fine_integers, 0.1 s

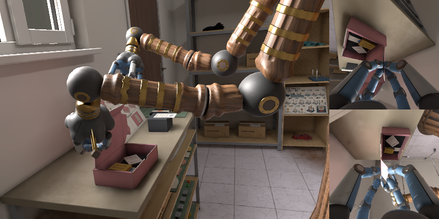R 718 -126 279, 1 64 -77, -72 54 44, 36, tips 0 -28 179, 27 0 179, 0 28 179, -28 0 179. L 714 140 164, 39 -52 -76, 27 85 -45, 4, tips 0 10 178, 11 -2 179, 0 -13 178, -12 0 179. Base. Camera 266 786 454, 29 -92 -25, -96 -28 -8
71844,-12591,27931,-10584,25041,9002,3598,0,-2784,17906,2744,-12,17872,-5,2774,17886,-2822,36,17918,71373,14041,16397,2163,25702,-7152,373,0,1034,17829,1150,-162,17869,-48,-1299,17782,-1166,15,17851,0,0,0

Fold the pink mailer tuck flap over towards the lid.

71727,-12307,27942,-10562,25017,9013,3600,0,-2746,17840,2810,-11,17886,1,2783,17882,-2813,45,17922,71363,14043,16418,2176,25704,-7154,0,-300,-568,16828,-1151,628,16369,-460,287,16859,236,-176,17050,5,-20,0
